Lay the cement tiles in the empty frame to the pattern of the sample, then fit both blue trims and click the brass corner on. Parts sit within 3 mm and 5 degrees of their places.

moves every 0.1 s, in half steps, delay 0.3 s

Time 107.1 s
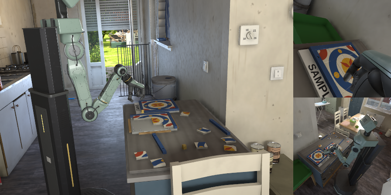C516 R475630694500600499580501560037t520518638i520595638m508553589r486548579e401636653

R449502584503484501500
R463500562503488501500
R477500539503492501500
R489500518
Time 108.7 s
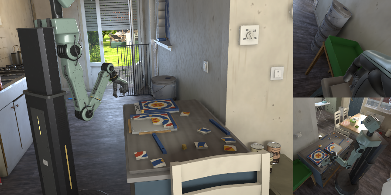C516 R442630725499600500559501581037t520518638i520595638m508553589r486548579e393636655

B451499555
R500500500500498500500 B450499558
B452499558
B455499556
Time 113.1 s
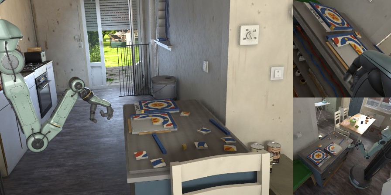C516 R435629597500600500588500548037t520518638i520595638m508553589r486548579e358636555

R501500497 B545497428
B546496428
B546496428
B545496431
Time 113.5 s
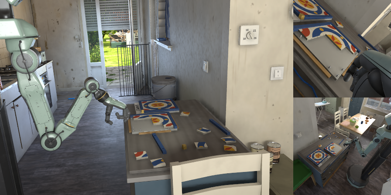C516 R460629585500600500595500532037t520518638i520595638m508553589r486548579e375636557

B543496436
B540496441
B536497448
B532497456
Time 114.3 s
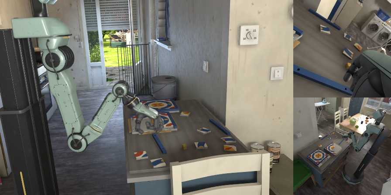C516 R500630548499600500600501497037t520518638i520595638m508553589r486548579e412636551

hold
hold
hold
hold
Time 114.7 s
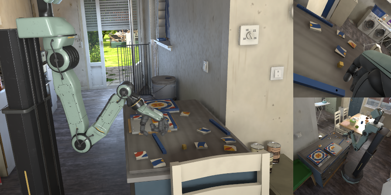C516 R505630543500600500600501493037t520518638i520595638m508553589r486548579e418636549

R511502507500504500500 B500500500
R522504516500508500500
R541506531500516500500
R560508544500522500500
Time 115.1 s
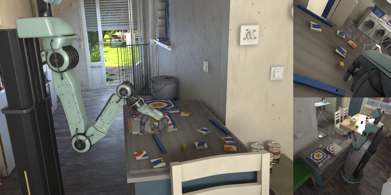C516 R505630544500600500600500492037t520518638i520595638m508553589r486548579e418636549

R576512553500528500500
R587514560499532498500
R590514564499534498500
R588514564499534498500
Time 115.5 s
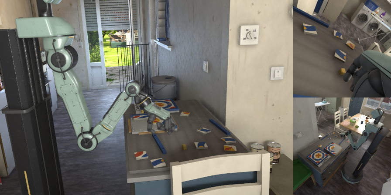C516 R515631551499600500598501479037t520518638i520595638m508553589r486548579e424635550

R588514564499534498500
R590514564501534497500
R589510562501532497500
R585506561499532498500
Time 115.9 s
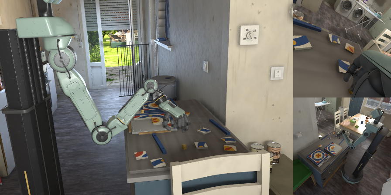C516 R535635565499600500589501455037t520518638i520595638m508553589r486548579e439631558

R579502557499530498500
R575500551501528497500
R570504547501526497500
R562510543502524499500
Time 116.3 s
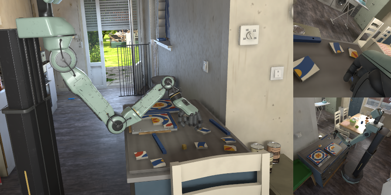C516 R554637579499600500575500434037t520518638i520595638m508553589r486548579e455622568

R556516537500520500500
R542518526499516498500
R526516517501510497500
R513508506
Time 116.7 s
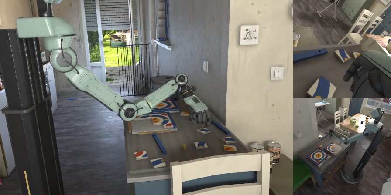C516 R568638589499600500561500421037t520518638i520595638m508553589r486548579e470609578

hold
hold
hold
R500522500500502500500
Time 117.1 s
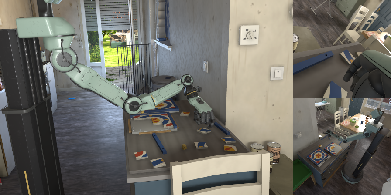C516 R573641592500600500556500417037t520518638i520595638m508553589r486548579e476602582

R497540499497502499500
R497540499
R500528500t501501497i501498497
R500518500t502505491i502495492
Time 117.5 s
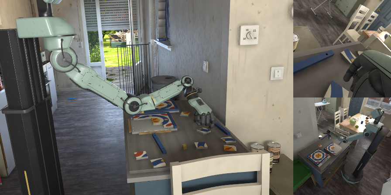C516 R573644592500600500555500417037t520518638i520595638m508553589r486548579e476602581

R500516500t502508492i502492493
R500512500t501508496i500496498
R500506500t499501503i500498502
Rt499502503i500495501m500500496r500500497
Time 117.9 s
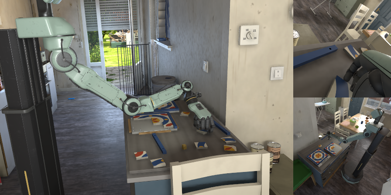C516 R573650592501600499555499417032t521521632i521591633m508553589r486548579e474603581

Rt500505502i501492500r500500496
Rm500500496
Rt500507498i501492497m500500496r500500497
Ri501493497m500500496r500500497
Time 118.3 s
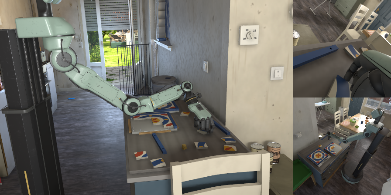C516 R573650592501600499555499417031t521522632i521591633m508553587r486548578e474603581

Rm500500496r500500497
R499506498m500500496r500501497
R497490499t500507500m500500496r500501497
R497474499
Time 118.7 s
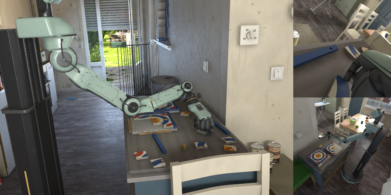C516 R573650592501600499555499417031t521522631i521590632m508553582r486548573e474603581

R490456503500494500500m500501497r500501497
R477450505500488500500
R457456510500482500500
R443464512501476502500r500502499
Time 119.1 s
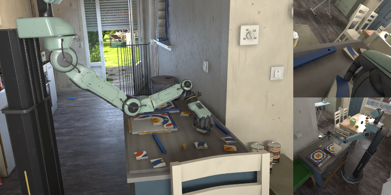C516 R573647592501600499556499417031t521521632i521590632m508553578r486549570e474603581

R432474516501468502500
R422488519501464502500
R412500520501460502500
R404502522501456502500
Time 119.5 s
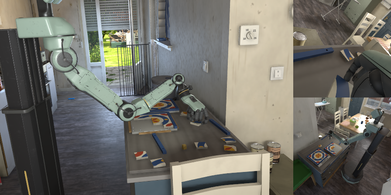C516 R563637594501600500568499427032t521521632i521590632m508554576r486551568e468610580

R399502524501454502500
R397500525501452502500
R396500523501452502500
R394502523501452502500
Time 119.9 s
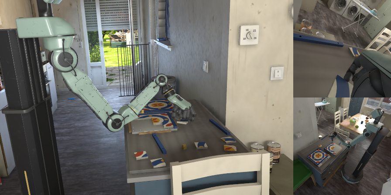C516 R540637600501600500590499455032t521521632i521590632m508554576r486552567e447625574

R397504525499452503500
R409510523499456503500
R422518519501464502500
R445520513503476501500
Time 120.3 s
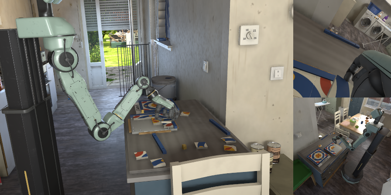C516 R520637604501600500599499486032t521521632i521590632m508554576r486552567e434631568

R467518508501486502500
R487510504501492502500
R497504503
R501500502501500502500
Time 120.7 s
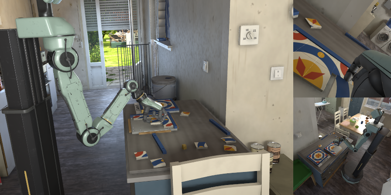C516 R506640608501600500600499509032t521521632i521590632m508554576r486552567e421635562

hold
hold
R499514498501500497500
R499528498501500496500
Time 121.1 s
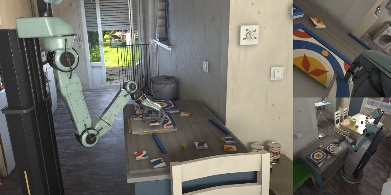C516 R505641608500600500599500511032t521521632i521590632m508554576r486552567e419635561

R500528500
R498520501
R499512504
R500504506499500498500t501506499i501495500
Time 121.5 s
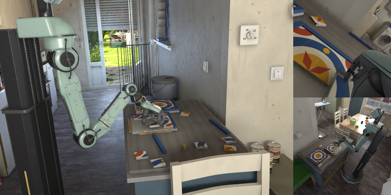C516 R505645608502600500599498511032t521521632i521590632m508554576r486552567e417636559

R499498504t500502500i500498500
R500496500t500500501i500500501
R500494500t500499502i500500501
R499492498501500497500t499499502i500501502
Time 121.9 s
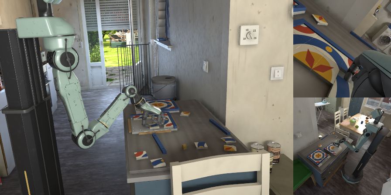C516 R505646609503600500599497511032t521521632i521591633m508554576r486552567e415636558

R499490496503500489500t497500502i499501503
R498490492502500480500t499499503i499502504m500500501r500499501
R501492496503500482500t500498502i499502503m500499506r500498505
R508496499502500487500t501498502m500500507r500497508
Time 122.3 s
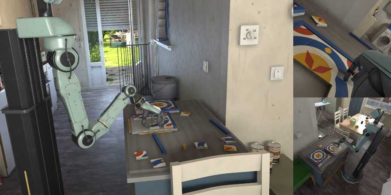C516 R505645609505600501599495511034t520520635i521592635m508554576r486552567e415636558

R520498502m500500507r500497508
R527502504m500500507r500499506
R529500505m500499505
R525500505
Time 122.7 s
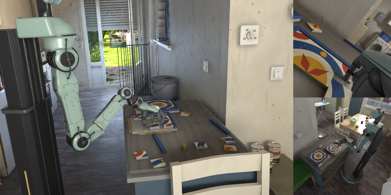C516 R506644608516599502598484511037t519518637i520594638m508553582r486549574e410637554

R517500501t501500500
R511500501
hold
hold
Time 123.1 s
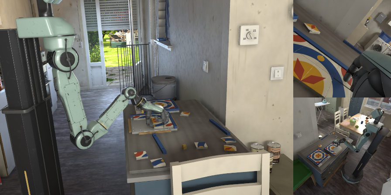C516 R512644609516599502598484511037t519517638i520594638m508552588r486549578e414636557

hold
R498488501t500502499
R495476497
R506468492499500504500
R521470481497502511500m500500501r500500501
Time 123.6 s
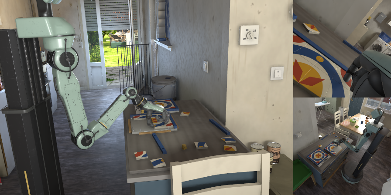C516 R513643609516599502598484511038t520516638i520594638m508552588r486549578e414636557

R545480463499506515500t500499500
R566494445499508515500m500500501
R583500431499508515500m500500501
R593498422498510513500
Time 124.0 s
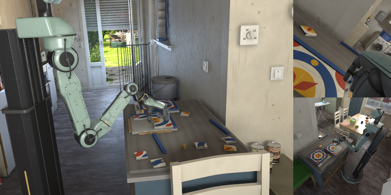C516 R514638607512599501599487510036t520518637i520594638m508552588r486549578e420635560

R593498418498512507500
R593500418501512502500r500500501
R592500420499512498500
R592498420499512498500
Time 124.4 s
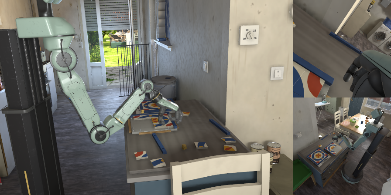C516 R531637592501600500600499504037t520517637i520594638m508552589r486549579e436631562

R594498419499512498500
R593500418499512496500
R593500418499512496500
R592500420499512498500
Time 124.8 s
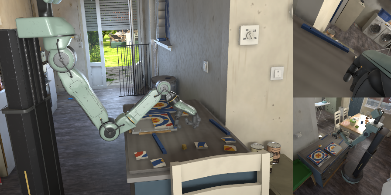C516 R551637575499600501600501495037t520517637i520594638m508552589r486549580e450626558

R592500420499510498500
R593502422499510496500
R584508429499510496500
R571516439499510496500
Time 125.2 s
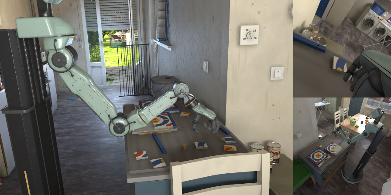C516 R571637556498600501599502486037t520517637i520594638m508552589r486549580e465617553

R550520459
R531518478499504496500
R514510491
hold
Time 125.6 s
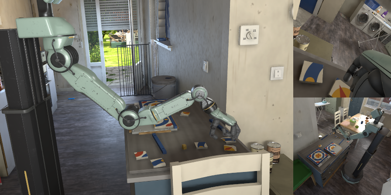C516 R589639540499600501598502479037t520517637i520594638m508552589r486549580e478606546

hold
hold
hold
hold
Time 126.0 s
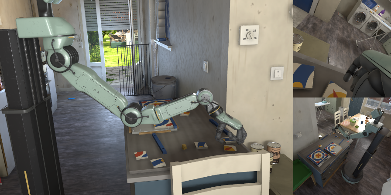C516 R593641537500600501597501478037t520517637i520594638m508552589r486549580e480604545

R501502502
Re498490501
Re496482501
Re494478502
Re494476502
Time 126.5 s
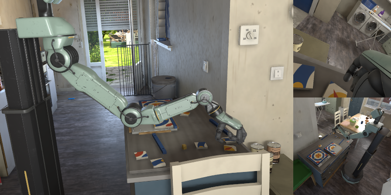C516 R594641537500600501597500478037t520517637i520594638m508552589r486549580e480604545

Re494470502
Re494468502
Re494466502
Re496466501
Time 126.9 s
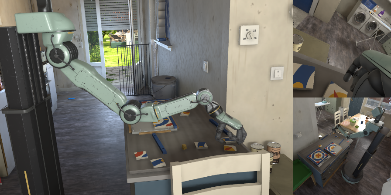C516 R594641537500600501597500478037t520517637i520594638m508552589r486549580e479599545

Re496468501
Re496472501
R500498500e498476501
Re498484501
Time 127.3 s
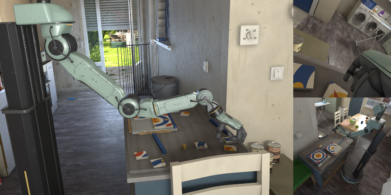C516 R594641537500600501597500478037t520517637i520594638m508552589r486549580e478592545

hold
hold
hold
hold
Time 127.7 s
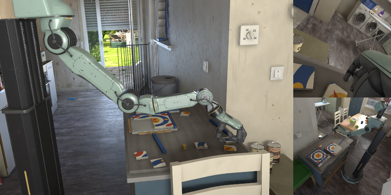C516 R594641537500600501597500478037t520517637i520594638m508552589r486549580e477586545

R497518499
R497538499497500499500
R499538498
R500526500t501502497i501499497
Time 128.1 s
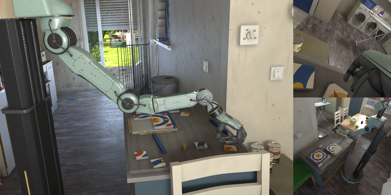C516 R594641537500600501597500478037t520517637i520594638m508552589r486549580e477587545

R500518500t502506492i502495492
R498514501t502509493i502492493
R500510500t501508497i499500500
R502506499t499501503i500498502r500500499
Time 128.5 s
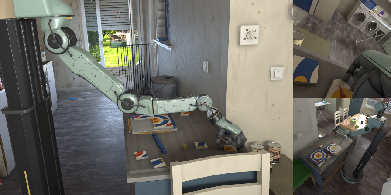C516 R593648537501600499597499478036t520518636i520594638m508552589r486549580e477587545

R500506500t499503502i501495501m500500497r500500496
Rt499506501i501492499m500500496
Rr500500496
Rt500507498i501492497m500500496r500500497
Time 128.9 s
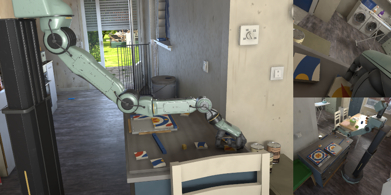C516 R593650537501600499597499478031t522522632i521592633m508552589r486549580e477587545

Rm500500496r500500497
Rt500507499i501493498m500500496r500501497
R500504500m500500496r500501497
R498490501
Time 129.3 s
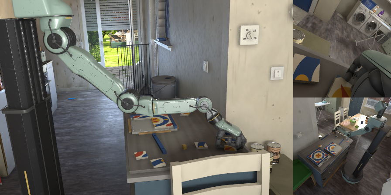C516 R594650537501600500597499477031t521522632i521591633m508552585r486549575e477587545

R496474501m500500496r500501497
R490458507500494500500
R479450519500488500500
R462452538500478500500m500502498r500501498
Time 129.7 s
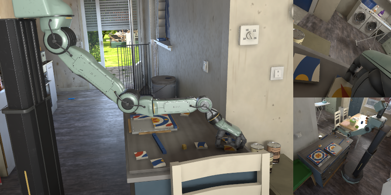C516 R593649537500600499597499477031t521522632i521590633m508552580r486550571e477587545

R444460554501468502500
R425476568501460502500
R414490578501452502500
R409500584501450504500
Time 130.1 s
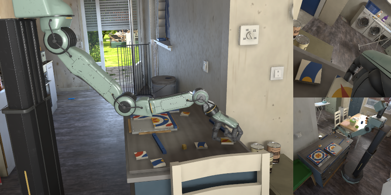C516 R589640541501600499599499487031t521522633i521590633m508553576r486551569e472592546

R410500586501450502500
R409502584501448502500
R409502584501448504500
R409500584501448504500
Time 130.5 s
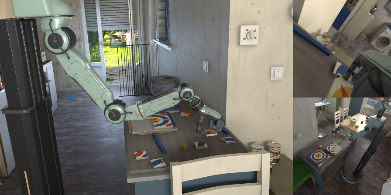C516 R569636560501600499597499524032t521522633i521590633m508554575r486552567e455603550

R410500586503448503500
R409500584503450501500
R409500584501450502500
R409500584501450504500
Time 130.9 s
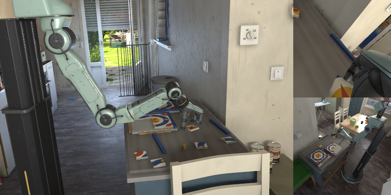C516 R551636576501600499583500555032t521522633i521590633m508554575r486552567e447608552

R410500586501448504500
R410502586501448502500
R409500584501450502500
R409500584501450504500
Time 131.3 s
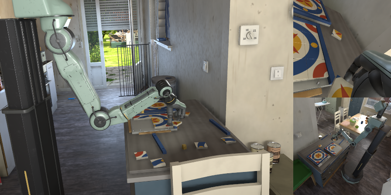C516 R532636594501600499557500582032t521522633i521590633m508554575r486552567e439611555

R411502583503450503500
R418508577503454501500
R429516567501460502500
R448518548501470502500
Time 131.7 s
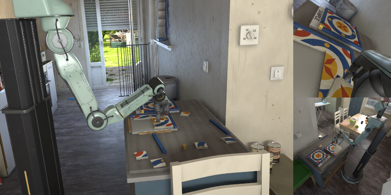C516 R512636612501600499523501597032t521522633i521590633m508554575r486552567e434612559

R467516529501482502500
R485510513503492501500
hold
R500500500501498502500
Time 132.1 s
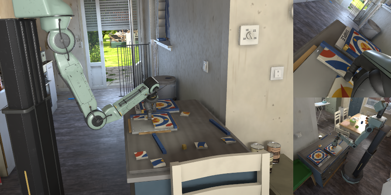C516 R497639627501600499493501600032t521522633i521590633m508554575r486552567e431613563

hold
hold
R500516500504502501500
R500530500506502500500
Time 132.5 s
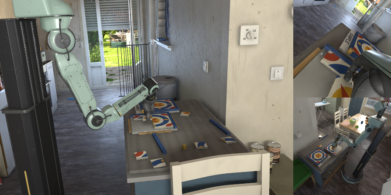C516 R495641628501600500489500599032t521522633i521590633m508554575r486552567e431613563

R500530500
R502518499
R504510501
R504504501t501505499i501495499
